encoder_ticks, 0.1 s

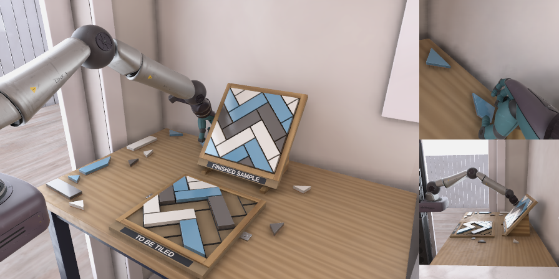R joints 3 71 -21 50 45 28 -35, 794 -123 30, 0 0 -100, 100 -6 0, 30, tips 16 16 107, 16 78 108, 6 44 74, -10 40 66, -21 39 60. Torso joints 734. Base. Camera -192 -581 501, 84 38 -40, 41 -91 0
2086,2854,1814,2622,2564,2366,1649,30,16,16,107,16,78,108,6,44,74,-10,40,66,-21,39,60,734,0,0,2048

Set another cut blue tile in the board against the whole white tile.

2088,2859,1817,2621,2566,2361,1646,29,15,17,107,16,78,108,6,44,74,-10,40,66,-21,39,60,734,0,0,2048
